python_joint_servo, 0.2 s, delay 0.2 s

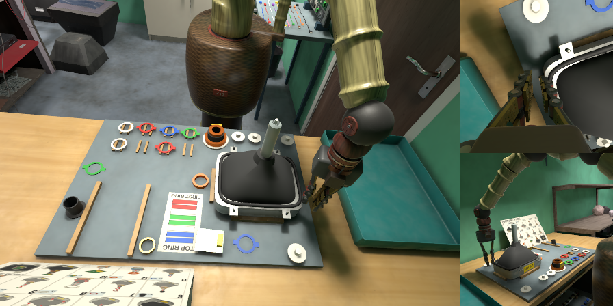R joints -27 46 22 64 0 48 36, 675 324 855, -1 0 -100, -16 -99 0, 15. Torso joints 252. Base. Camera 1040 96 1400, -66 -1 -75, -13 99 10
arm.servo_j([-0.464, 0.800, 0.384, 1.123, 0.004, 0.838, 0.626])
arm.gripper.move(0.015)
torso.move(0.252)
base.move(0.000, 0.000, 0.000)

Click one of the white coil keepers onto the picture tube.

arm.servo_j([-0.457, 0.794, 0.391, 1.132, 0.007, 0.827, 0.616])
